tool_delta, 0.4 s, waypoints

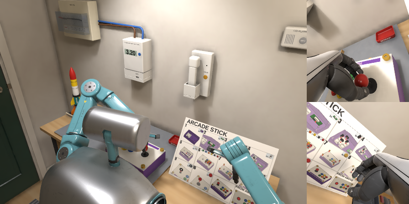R 318 639 604, 0 100 0, 80 0 61, 25, tips 15 27 124, 24 67 126, 6 67 125. L -53 716 880, 0 100 0, -3 0 -100, 33, tips 15 -23 124, 24 -70 126, 6 -71 125. Base. Camera 842, 0 46 89, 100 1 0

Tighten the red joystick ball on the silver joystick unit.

R500500500500500500499t500500500i500500500m500500500 L499501500500499466481t501491498i499506498m500505499 B500500500
